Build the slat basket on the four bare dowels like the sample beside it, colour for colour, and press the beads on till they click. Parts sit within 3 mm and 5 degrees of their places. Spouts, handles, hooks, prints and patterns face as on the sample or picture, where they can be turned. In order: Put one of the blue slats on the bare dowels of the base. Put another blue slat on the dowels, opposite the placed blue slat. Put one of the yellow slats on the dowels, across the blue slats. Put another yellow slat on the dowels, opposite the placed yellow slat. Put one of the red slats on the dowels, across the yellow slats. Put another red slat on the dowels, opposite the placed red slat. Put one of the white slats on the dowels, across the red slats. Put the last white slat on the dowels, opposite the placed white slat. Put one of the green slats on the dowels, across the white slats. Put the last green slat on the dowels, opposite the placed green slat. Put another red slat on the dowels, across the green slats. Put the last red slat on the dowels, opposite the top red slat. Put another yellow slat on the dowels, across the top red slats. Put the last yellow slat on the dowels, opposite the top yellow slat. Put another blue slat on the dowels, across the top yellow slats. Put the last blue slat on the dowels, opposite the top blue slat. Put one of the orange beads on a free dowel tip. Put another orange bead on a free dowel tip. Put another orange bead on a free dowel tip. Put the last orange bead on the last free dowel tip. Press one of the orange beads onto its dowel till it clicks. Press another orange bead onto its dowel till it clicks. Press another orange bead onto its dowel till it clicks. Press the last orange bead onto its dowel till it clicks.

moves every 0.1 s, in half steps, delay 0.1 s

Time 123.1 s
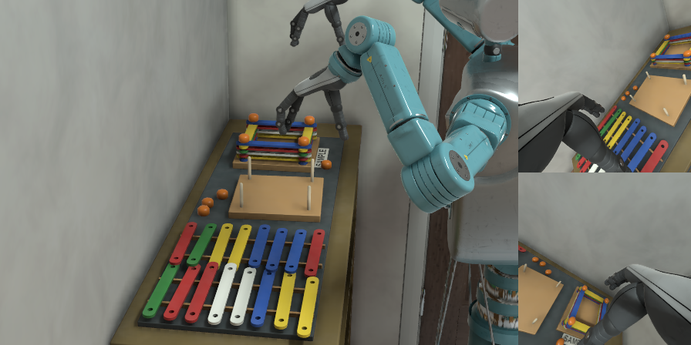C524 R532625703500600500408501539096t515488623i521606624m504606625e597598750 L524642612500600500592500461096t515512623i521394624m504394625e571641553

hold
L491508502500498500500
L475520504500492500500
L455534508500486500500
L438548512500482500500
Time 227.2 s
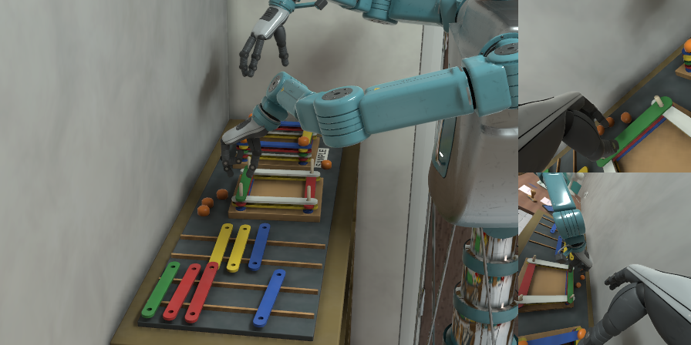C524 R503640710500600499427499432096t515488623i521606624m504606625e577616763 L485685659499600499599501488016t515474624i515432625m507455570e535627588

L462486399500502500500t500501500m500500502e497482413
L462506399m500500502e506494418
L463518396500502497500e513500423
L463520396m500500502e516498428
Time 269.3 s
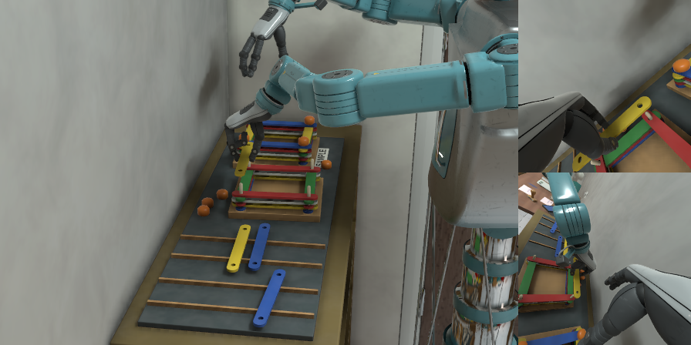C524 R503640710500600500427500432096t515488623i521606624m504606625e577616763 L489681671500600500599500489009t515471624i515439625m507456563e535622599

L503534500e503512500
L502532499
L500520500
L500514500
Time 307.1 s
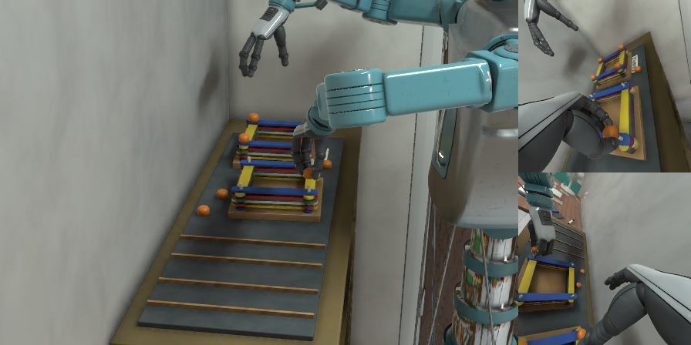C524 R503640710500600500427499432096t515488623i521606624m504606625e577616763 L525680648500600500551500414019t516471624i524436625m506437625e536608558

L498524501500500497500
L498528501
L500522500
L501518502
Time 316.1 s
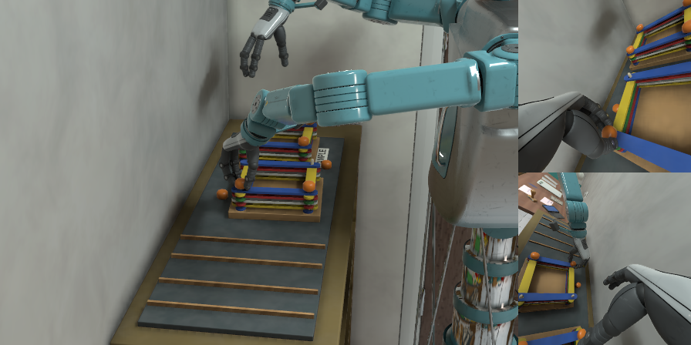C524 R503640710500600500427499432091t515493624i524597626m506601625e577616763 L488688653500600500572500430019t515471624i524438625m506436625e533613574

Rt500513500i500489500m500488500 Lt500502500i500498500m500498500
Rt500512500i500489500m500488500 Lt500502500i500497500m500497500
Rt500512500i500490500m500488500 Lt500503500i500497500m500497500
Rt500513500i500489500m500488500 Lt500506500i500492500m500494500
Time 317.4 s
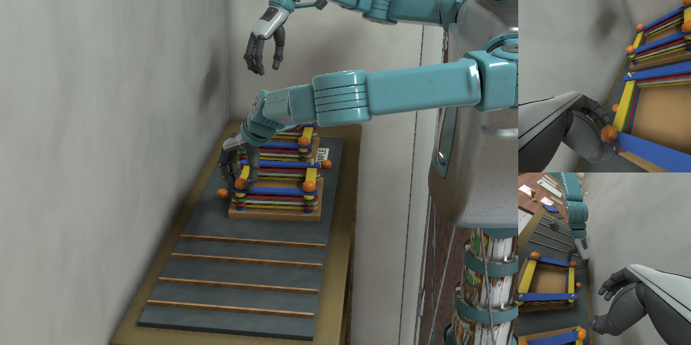C524 R503641710500600500427499432039t515520624i524574625m506574625e577616762 L488687653500600500572500430036t515479624i524428626m507428625e533613574

R480538472500496500500 L496460483500506500500
R473556460500494500500 L492454455500516500500e508464455
R470568453500492500500 L484452433502522499500
R468568451501490502500 L483454424502524499500
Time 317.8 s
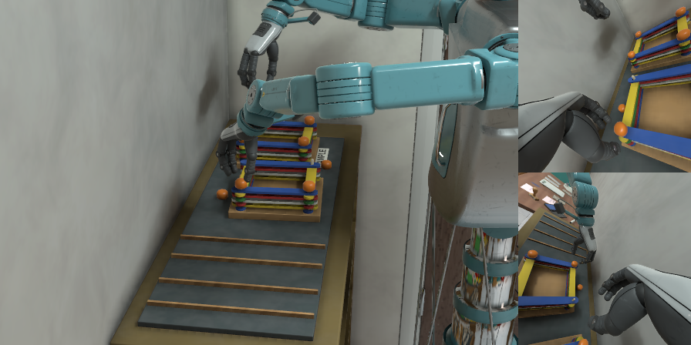C524 R498652702500600499430500429039t515519624i524574625m506574625e572621757 L486678645500600500565500424036t515479624i524428626m507428625e534607565

R467570452501490502500 L486460432502522499500
R467568452500492500500 L488468443500518500500
R467570452500492500500 L493480462499512498500
R467568452500492500500 L496492483499506498500
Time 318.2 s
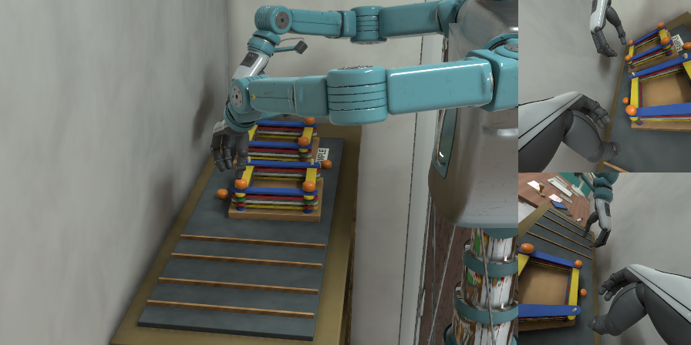C524 R490667692500600500435500424039t515519624i524574625m506574625e565628747 L483671633500600501554500416036t515479624i524428626m506428625e537606556

R467568452500492500500
R467568452500492503500
R467570452500492503500
R467568452500492500500
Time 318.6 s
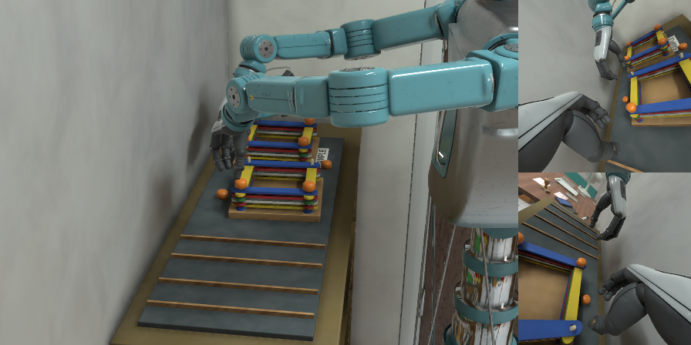C524 R483681682500600500439500421039t515519624i524574625m506574625e559634735 L483671632501600500554500416036t515479624i524428626m506428625e537607556

R471568454500492500500
R474564462501492502500
R480552472
R489536483
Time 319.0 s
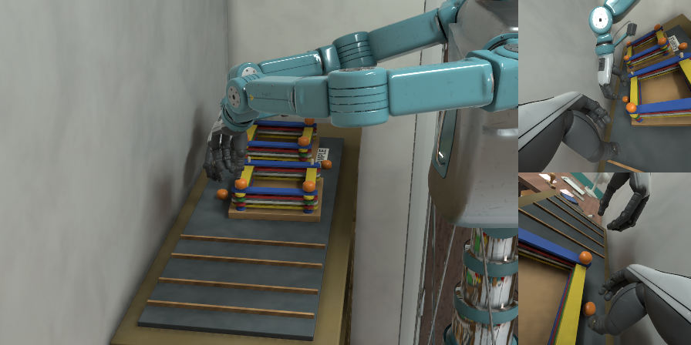C524 R477695674500600500444500417039t515519624i524574625m506574625e555637719 L483671632501600500554500416036t515479624i524428626m506428625e537607556

R495522494500500500500
hold
hold
hold
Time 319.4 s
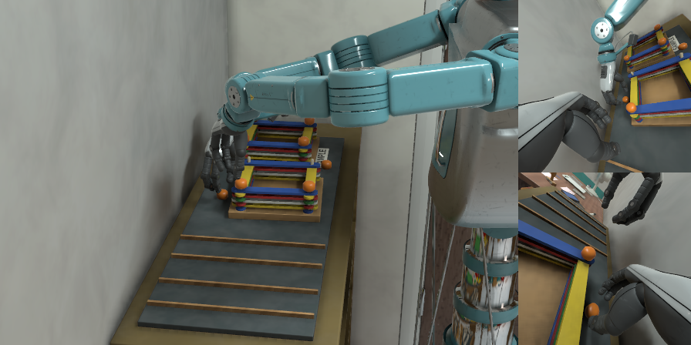C524 R477697673500600500444500417039t515519624i524574625m506574625e555637716 L483671632501600500554500416036t515479624i524428626m506428625e537607556

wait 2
R498520501t500503500i500497500m500497500
R498538504500498500500t500505500i500495500m500495500
R498534504t500505500i500495500
R498516501t500505500i500495500m500495500
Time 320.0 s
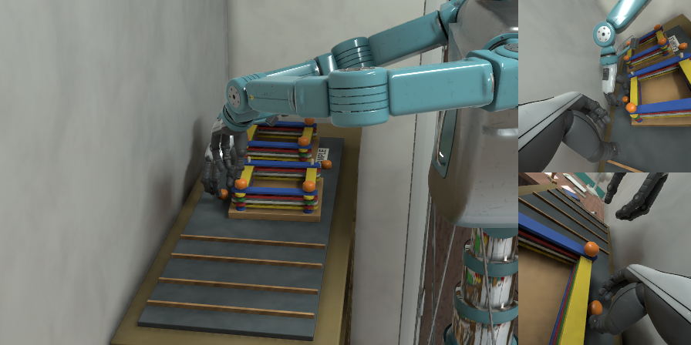C524 R477702673500600500444500417033t515523624i524571625m506570625e554638712 L483671632501600500554500416036t515479624i524428626m506428625e537607556

R500506500t500504500i500495500m500495500
Rt500504500i500495500m500495500
Rt500504500i500494500m500495500
Rt500505500i500494500m500495500
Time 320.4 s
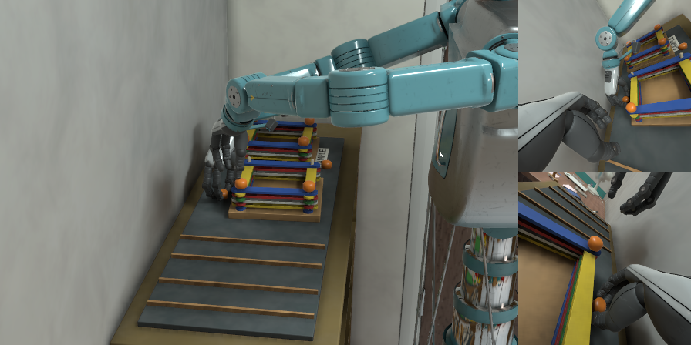C524 R476704674500600500444500417022t515527625i524565626m506565625e554639712 L483671632501600500554500416036t515479624i524428626m506428625e537607556

Rt500499500i500499500m500495500
R500498500t500504499i499498499m500499499
R500486500t500509497i499497498m500498498
R503470503t501514497i499495499m500497498
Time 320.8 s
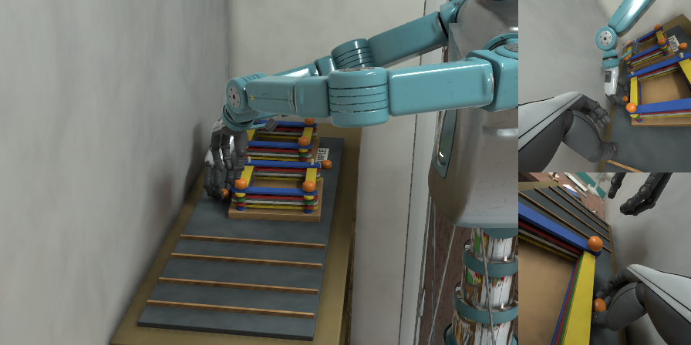C524 R477703673500600500444500417021t515527625i524563626m506562626e554638712 L483671632501600500554500416036t515479624i524428626m506428625e537607556

R510450512500506500500t501512497e510492564
R521432526498512501500i499494498m500495498e517488591
R534426539498518501500i499493498e526484605
R543428547500522500500
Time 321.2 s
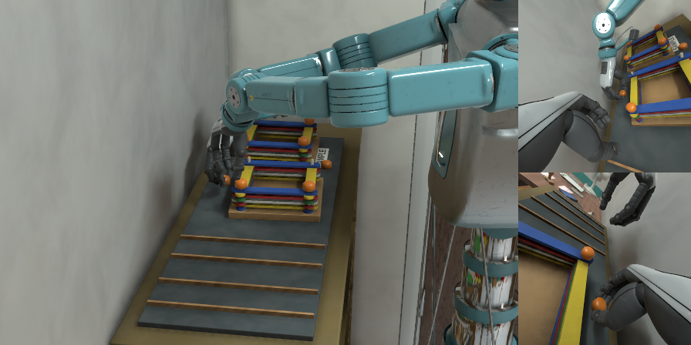C524 R479691677499600500439499420019t515529624i524563626m506563625e558636730 L483671632501600500554500416036t515479624i524428626m506428625e537607556

R549442551499522498500 L500500500
R547456549499522498500
R539476538499518498500
R526488526500512500500
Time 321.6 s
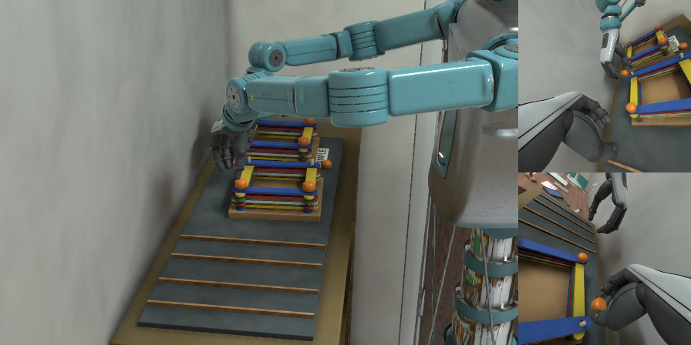C524 R489680688499600500427499431019t515529624i524563626m506562625e566633746 L483671632501600500554500416036t515479624i524428626m506428625e537607556

R512498511
R504500502
R500500500499500498500
hold
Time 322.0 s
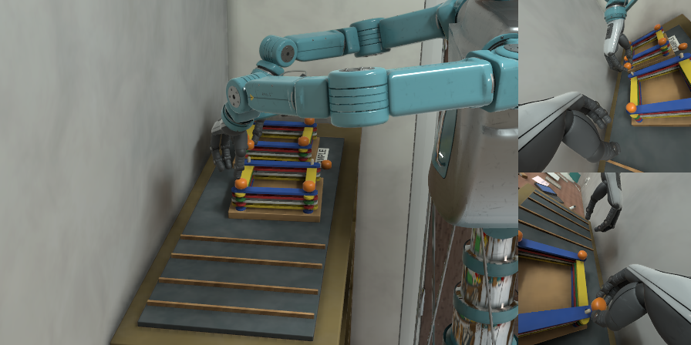C524 R492680690499600500425499434019t515529624i524563626m506562625e568633748 L483671632501600500554500416036t515479624i524428626m506428625e537607556

hold
R500516500502500499500
R502530499
R502530499
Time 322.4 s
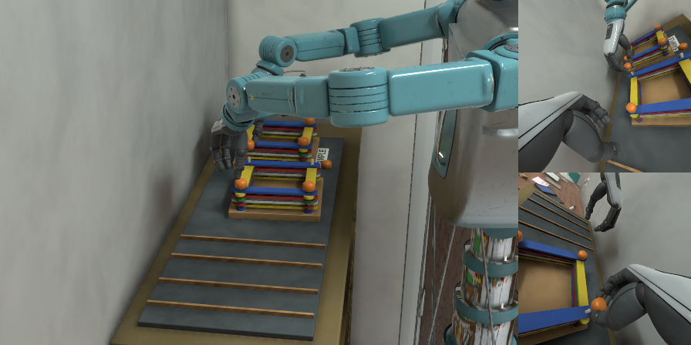C524 R492682690500600500425500434019t515529624i524563626m506562625e568635747 L483671632501600500554500416036t515479624i524428626m506428625e537607556

R500520500
R500516500
R500516500
R500512500
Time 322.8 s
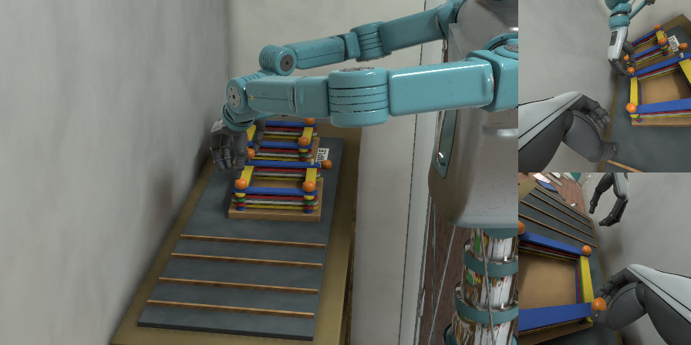C524 R492686690500600500425500434019t515529624i524563626m506562625e569636747 L483671632501600500554500416036t515479624i524428626m506428625e537607556

R500508500
hold
hold
hold
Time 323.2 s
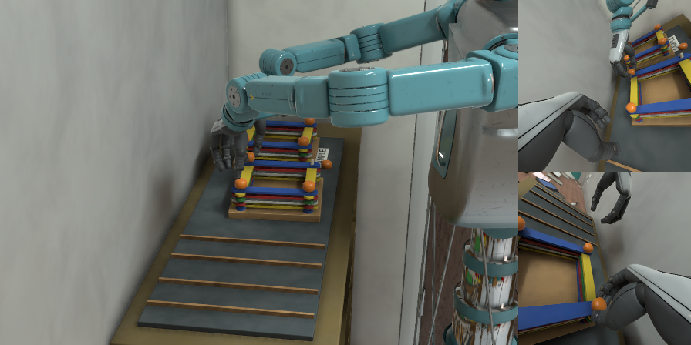C524 R492688690500600500425500434019t515529624i524563626m506562625e569637747 L483671632501600500554500416036t515479624i524428626m507428625e537607556

Rt500505499i500497499m500498499
Rt500501500i500500501m500499500
Rt500499500i500501500m500501500
Rt500499500i500502500m500502500
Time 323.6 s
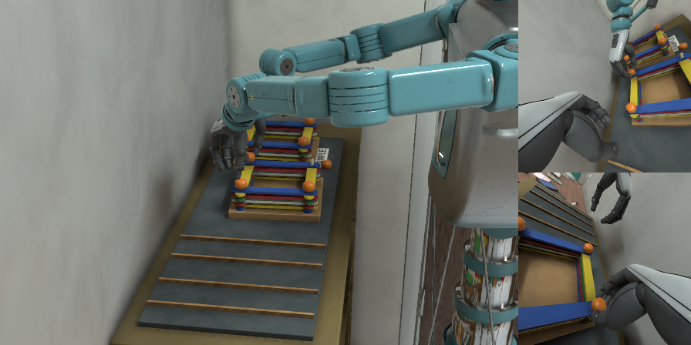C524 R492688690500600500425500434021t515528625i524564626m506563625e569637747 L483671632501600500554500416036t515479624i524428626m506428625e537607556

Rt500498500i500502500m500502500
Rt500497500i500503500m500503500
Rt500492500i500509500m500509500
Rt500494500
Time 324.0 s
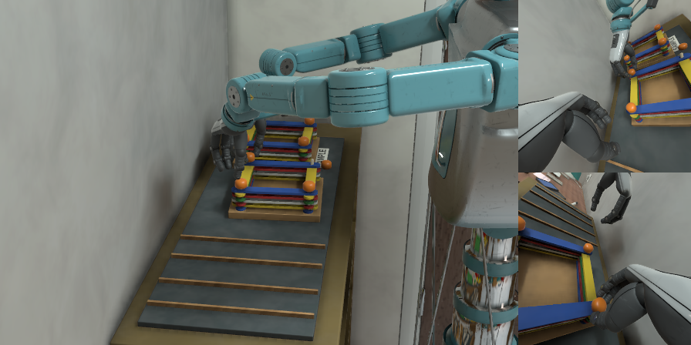C524 R492688690500600500425500434029t515524625i524568626m506568625e569637747 L483671632501600500554500416036t515479624i524428626m506428625e537607556

hold
hold
hold
hold
R503490500
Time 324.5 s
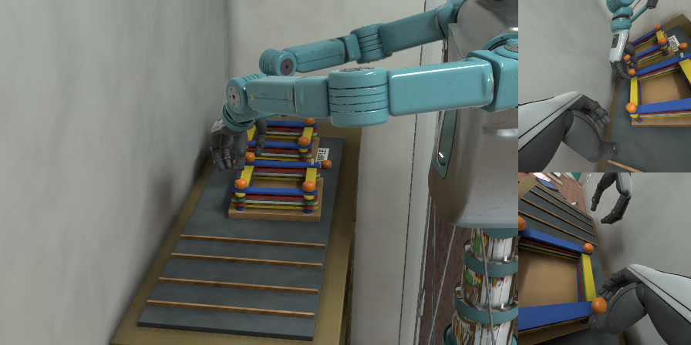C524 R492688690500600500425500434038t515520625i524574626m506574625e569637747 L483671632501600500554500416036t515479624i524428626m506428625e537607556

R508470504500496500500
R520460512500486500500
R539464523500474500500
R551478528500468500500
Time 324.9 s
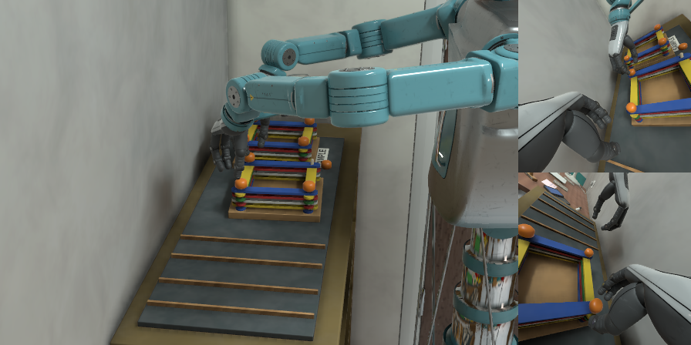C524 R497681692500600500432500427039t515520625i524574626m506574625e571634751 L483671632501600500554500416036t515479624i524428626m506428625e537607556

R555490530500466500500
R557498529499464498500
R555500530500464497500
R555502530502464499500
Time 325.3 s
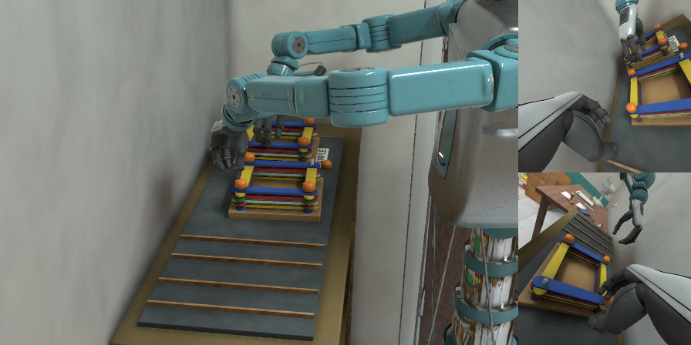C524 R509680698500600500453500412039t515520625i524574626m506574625e578633758 L483671632501600500554500416036t515479624i524428626m506428625e537607556

R555502530500464500500
R555500530499464498500
R555500530499466498500
R555502530502466499500e528488521
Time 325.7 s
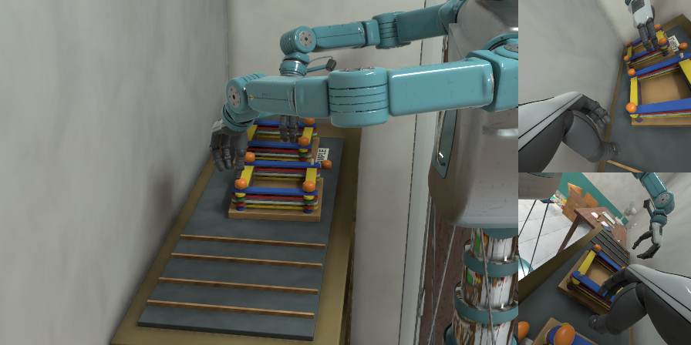C524 R521680705499600500477499403039t515520625i524574626m506574625e585632764 L483671632501600500554500416036t515479624i524428626m506428625e537607556

R557504529502464499500e526488520
R555518530499464498500e527496517
R555542530499466498500
R548560528502468499500
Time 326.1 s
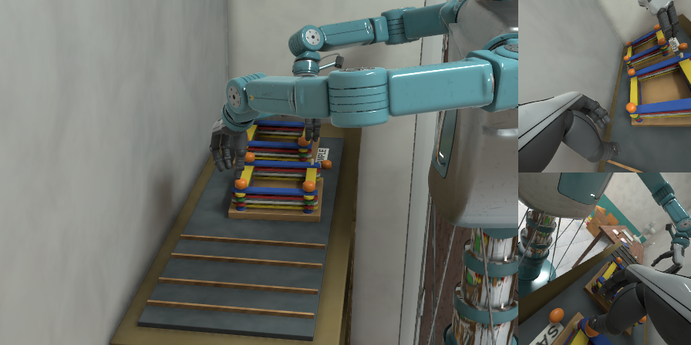C524 R533684711499600499503499400039t515520625i524574626m506574625e592631767 L483671632501600500554500416036t515479624i524428626m506428625e537607556

R543570525502472499500
R532564518500480500500
R518546509500488500500
R508526504
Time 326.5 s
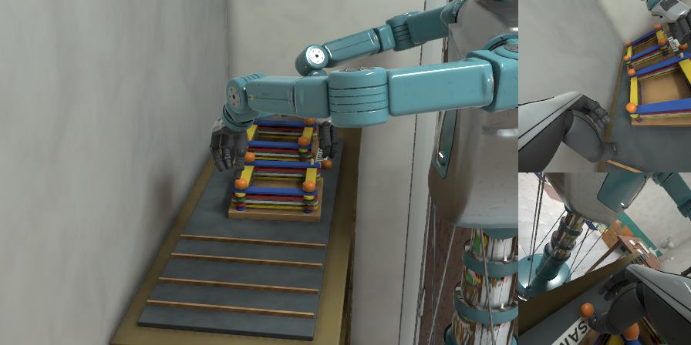C524 R540697715500600499518500402039t515520625i524574626m506574625e594635767 L483671632501600500554500416036t515479624i524428626m506428625e537607556

R503510500
hold
R500500500
hold
R500510500t500506500i499492499m500495500
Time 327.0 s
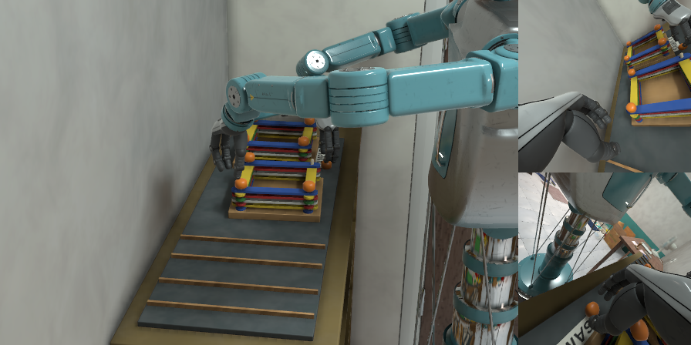C524 R540698715500600500519500402039t515520625i524574626m506574625e595636767 L483671632501600500554500416036t515479624i524428626m506428625e537607556

R498528501
R498532501t500506500m500495500
R498522501500498500500t500505500i500495500m500495500
R498510501t500504500i500496500m500495500
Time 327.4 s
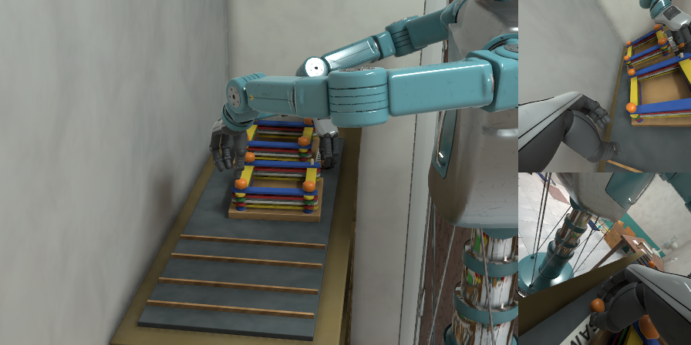C524 R540703715500600500519500402025t515527625i523566625m506568625e594638766 L483671632501600500554500416036t515479624i524428626m506428625e537607556

Rt500505500i500496500m500495500
Rt500499500i500501500m500495500
Rt500502500i500499500m500499500
R500502500t500506498i500497499m500499499
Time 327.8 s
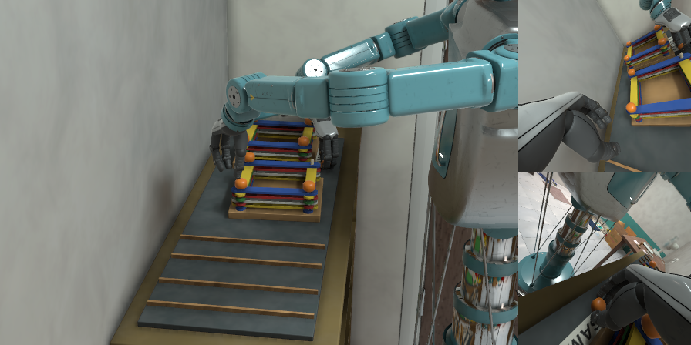C524 R540703715500600500519500402022t515527625i524565625m506563626e594638766 L483671632501600500554500416036t515479624i524428626m506428625e537607556

Rt501510497i500496499m500498498
R500494500t501508498m500498499
R499482498i499496499m500497499
R496466488500504500500
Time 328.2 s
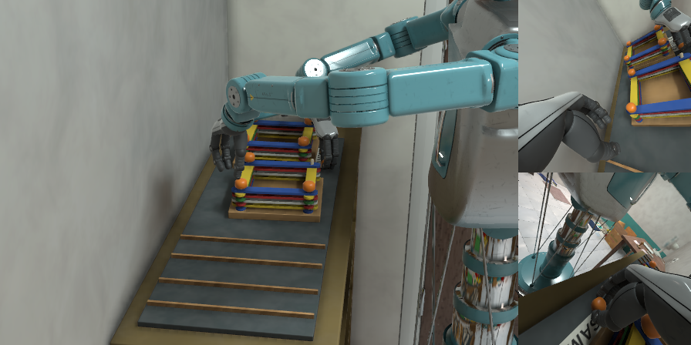C524 R540702715500600500520500402020t515529624i524565625m506564625e594637766 L483671632501600500554500416036t515479624i524428626m506428625e537607556

R492454471500510500500
R485446453500516500500
R478446438500522500500e477486493
R475446430500524500500
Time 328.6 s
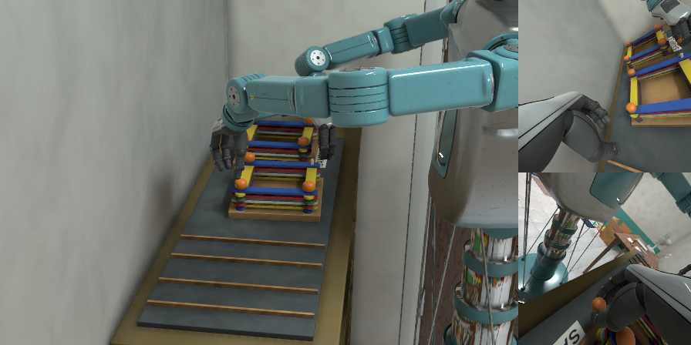C524 R537691706500600500508500400020t515529624i524565625m506564625e591635766 L483671632501600500554500416036t515479624i524428626m506428625e537607556

R475448428500524500500
R476454429497524500500
R479462432497522500500
R483472444498520501500
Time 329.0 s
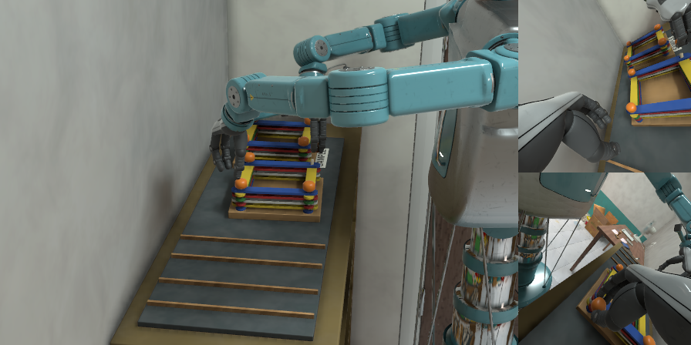C524 R531682691500600500491500400020t515529624i524565625m506564625e584634762 L483671632501600500554500416036t515479624i524428626m506428625e537606556

R489486460500514500500
R492496478500508500500
hold
R499500498
